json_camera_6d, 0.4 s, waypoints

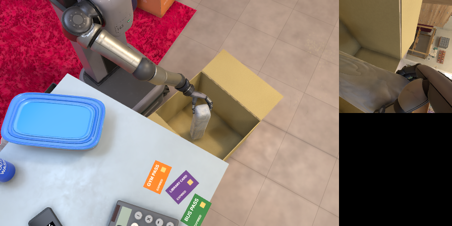R 165 -16 1414, 18 94 30, 97 -22 10, 67, tips 13 -4 105, 19 76 105, 3 75 105, -10 73 102. Camera 1670, 0 -39 -92
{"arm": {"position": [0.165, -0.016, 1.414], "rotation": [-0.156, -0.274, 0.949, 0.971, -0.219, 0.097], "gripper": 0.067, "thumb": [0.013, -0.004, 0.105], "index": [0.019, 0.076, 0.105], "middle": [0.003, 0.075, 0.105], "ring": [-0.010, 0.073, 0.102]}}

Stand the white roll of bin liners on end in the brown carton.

{"arm": {"position": [0.164, -0.011, 1.426], "rotation": [-0.156, -0.272, 0.949, 0.971, -0.219, 0.097], "gripper": 0.052, "thumb": [0.012, 0.018, 0.106], "index": [0.019, 0.063, 0.105], "middle": [0.003, 0.069, 0.104], "ring": [-0.011, 0.070, 0.102]}}
